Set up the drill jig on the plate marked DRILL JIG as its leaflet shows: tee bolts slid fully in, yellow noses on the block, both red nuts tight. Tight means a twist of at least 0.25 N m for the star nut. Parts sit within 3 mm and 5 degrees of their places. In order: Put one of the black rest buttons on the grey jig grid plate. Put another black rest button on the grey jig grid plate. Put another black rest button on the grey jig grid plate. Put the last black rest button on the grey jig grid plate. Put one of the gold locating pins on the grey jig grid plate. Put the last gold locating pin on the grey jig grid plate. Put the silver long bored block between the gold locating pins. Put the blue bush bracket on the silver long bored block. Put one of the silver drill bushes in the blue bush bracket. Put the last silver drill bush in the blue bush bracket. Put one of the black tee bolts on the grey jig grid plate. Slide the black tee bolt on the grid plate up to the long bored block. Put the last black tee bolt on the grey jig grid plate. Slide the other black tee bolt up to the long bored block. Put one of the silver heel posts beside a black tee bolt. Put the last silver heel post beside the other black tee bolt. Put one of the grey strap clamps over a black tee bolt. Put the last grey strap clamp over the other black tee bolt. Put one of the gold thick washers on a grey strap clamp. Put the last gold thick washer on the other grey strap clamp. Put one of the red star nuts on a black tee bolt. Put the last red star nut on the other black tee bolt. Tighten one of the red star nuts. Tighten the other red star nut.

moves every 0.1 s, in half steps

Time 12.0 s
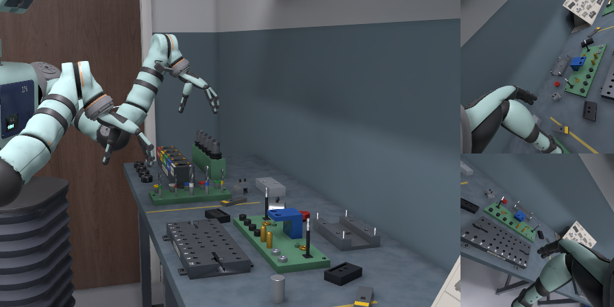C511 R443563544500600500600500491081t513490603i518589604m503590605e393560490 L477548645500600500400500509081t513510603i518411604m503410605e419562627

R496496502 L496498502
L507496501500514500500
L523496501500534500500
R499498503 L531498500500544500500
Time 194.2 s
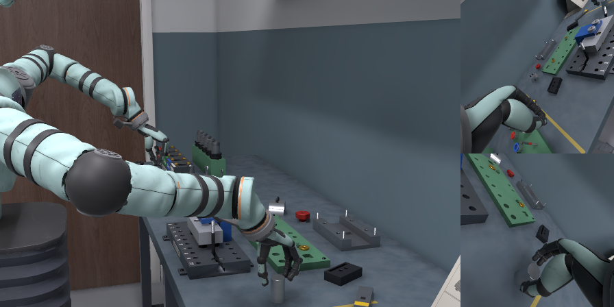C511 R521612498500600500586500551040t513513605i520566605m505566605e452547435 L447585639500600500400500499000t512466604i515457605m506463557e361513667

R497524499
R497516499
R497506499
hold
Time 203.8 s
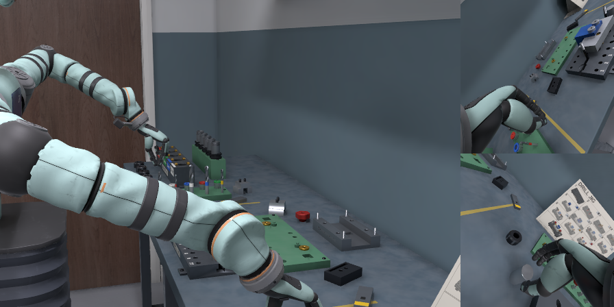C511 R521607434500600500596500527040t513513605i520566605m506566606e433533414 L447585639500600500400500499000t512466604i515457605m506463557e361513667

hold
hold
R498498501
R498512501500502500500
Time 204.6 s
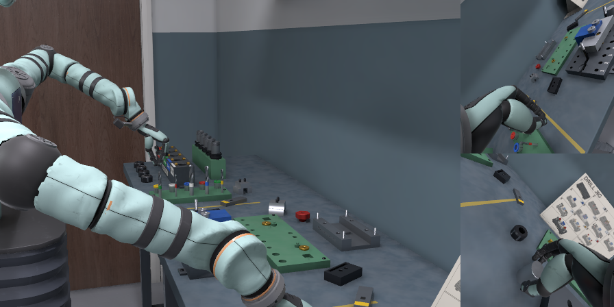C511 R522615435500600500597500526040t513513605i520566605m506566606e435538416 L448585639500600500400500499000t512466604i515457605m506463557e361513667

R496516500
R497506499
R498500501
hold
hold
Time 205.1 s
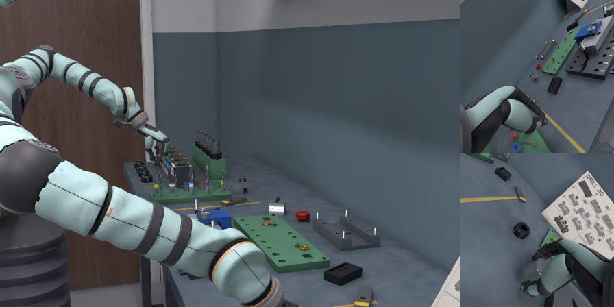C511 R522617435500600500597500526040t513513605i520566605m506566606e435540416 L447585639500600500400500499000t512466604i515457605m506463557e361513667

Rt500504500i500497500m500497500
R498496501500498500500t500506500i500494500m500494500
R498496501500500500500
Rt500505500i500494500m500494500
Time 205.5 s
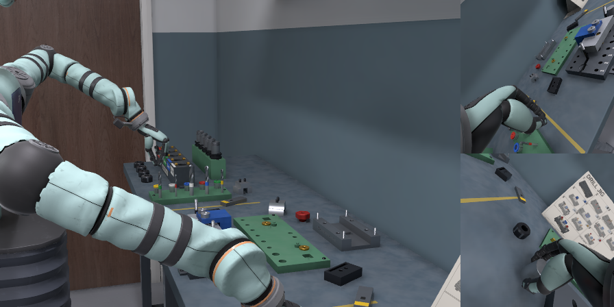C511 R522617435500600500597500526029t513518605i520560605m506560606e435540416 L447585639500600500400500499000t512466604i515457605m506463557e361513667

Rt500505500i500494500m500494500 Li500503499
Rt500505500i500494500m500494500
Rt500503500i500494500m500499500 Li501503499
Rt500504499i499498500m500497499
Rt501512496i499495498m499493497
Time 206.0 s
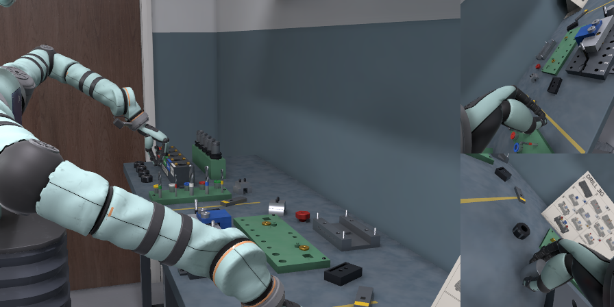C511 R522617435500600500597500526023t513521605i521555606m506557606e435540416 L447585639500600500400500499000t512466604i515457605m506463557e361513667

Rt502519494i498492497m499490496 Li500503499
Rt501515496i499493498m500492497
Ri499493498m500492497
R497484499
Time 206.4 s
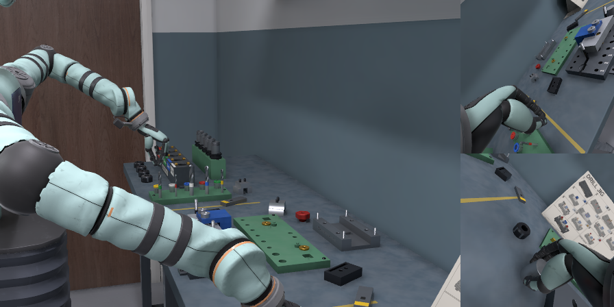C511 R522617435500600500597500526021t513522604i520555605m505556605e435540416 L447585639500600500400500499000t512466604i515457605m506463557e361513667

R497466499
R498438501t501516496
R498414501t501517495i499492498m500491497
R496396500t501519494i498491497m500490496
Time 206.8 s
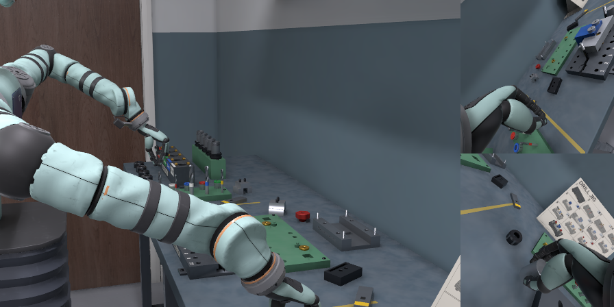C511 R522605435500600500597500526021t513522605i521555605m505556605e433532414 L448585639500600500400500499000t512466604i515457605m506463557e361513667

R496388502t501520493i498490497
R493398517m499489496
R485418544t502520493
R477446573
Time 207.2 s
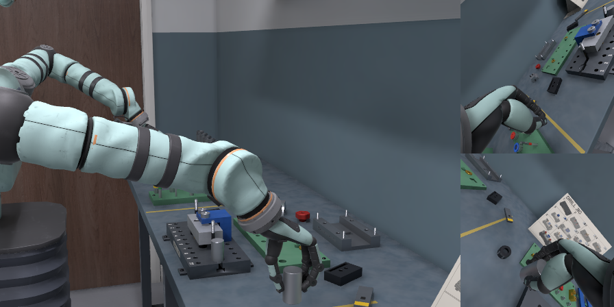C511 R520585439500600500597500526020t512523604i520555605m505556606e430522412 L447585639500600500400500499000t512466604i515457605m506463557e361513667

R471474592
R468490600
R468496602
R468496602
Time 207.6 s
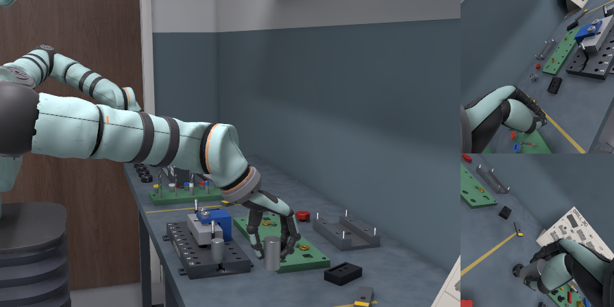C511 R514582461500600500597500526020t513523604i520555605m505556606e432521414 L447585639500600500400500499000t512466604i515457605m506463557e361513667

R468496602e535514520
R468494602
R468494602501498502500
R468496602
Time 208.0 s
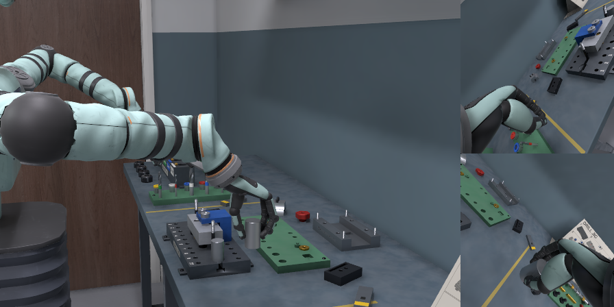C511 R508582484500600500597500526020t513523604i520555605m505556606e440525419 L447585639500600500400500499000t512466604i515457605m506463557e361513667

R468496602
R468496602
R468496602
R467496601
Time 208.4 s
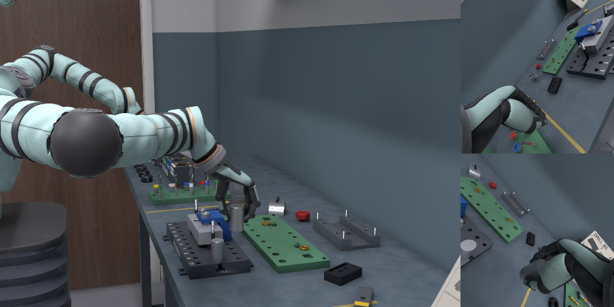C511 R501582507500600500596500526020t513523604i520555605m505556606e452532430 L447585639500600500400500499000t512466604i515457605m506463557e361513667

R467496601
R467496601
R467496601
R467496601
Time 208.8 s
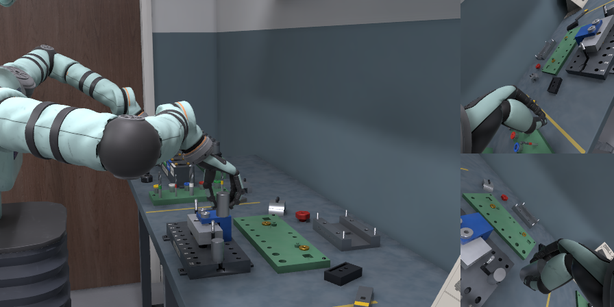C511 R494582530500600500596501526020t513523604i520555605m505556606e462536448 L447585639500600500400500499000t512466604i515457605m506463557e361513667

R468494600
R468494600
R467496601
R468496600
